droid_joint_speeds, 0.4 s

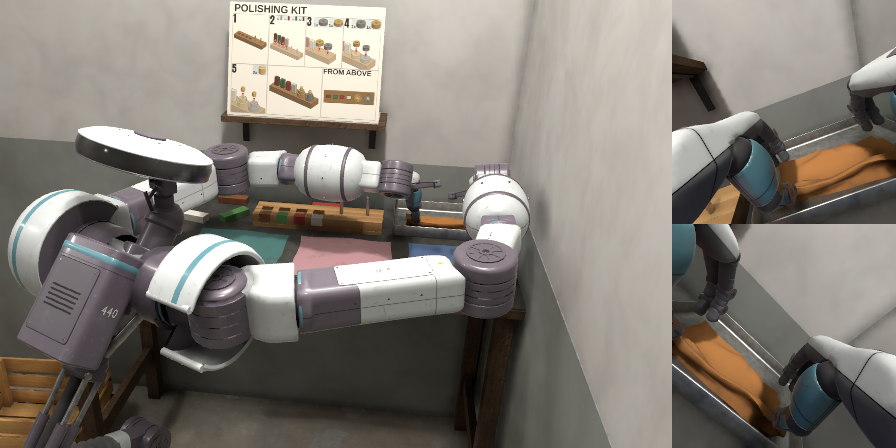R joints -41 124 87 78 86 -37 -5, 1020 -392 865, 38 -3 -92, 83 45 33, 38, tips 22 29 153, 30 87 155, 5 87 155. L joints 136 0 -88 76 35 -93 105, 939 -225 863, 40 -6 -91, -82 -47 -33, 37, tips 22 -29 153, 30 -87 154, 6 -87 154. Torso joints 168. Base. Camera -586 -866 1582, 78 46 -43, 52 -85 3

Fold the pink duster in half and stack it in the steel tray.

[0.17, 0.07, -0.03, -0.09, 0.08, -0.35, -0.03, 0.68, 0.000, 0.000, 0.000, 0.000, 0.000, 0.000, 0.000, 0.000, 0.000, 0.08, 0.02, 0.14, -0.06, 0.25, 0.02, -0.15, 0.69, 0.000, 0.000, 0.000, 0.000, 0.000, 0.000, 0.000, 0.000, 0.000, -0.005, 0.000, 0.000, 0.000]
